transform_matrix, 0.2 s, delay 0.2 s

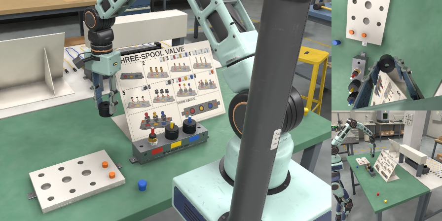R 558 127 163, 0 1 -100, 89 46 1, 44. Base. Camera -347 462 695, 73 -46 -50, -52 -86 2
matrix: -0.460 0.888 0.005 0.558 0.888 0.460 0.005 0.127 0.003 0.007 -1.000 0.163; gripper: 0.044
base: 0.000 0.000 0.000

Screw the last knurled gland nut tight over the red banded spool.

matrix: -0.460 0.888 0.006 0.558 0.888 0.460 0.007 0.126 0.004 0.008 -1.000 0.164; gripper: 0.034
base: -0.039 -0.057 0.000
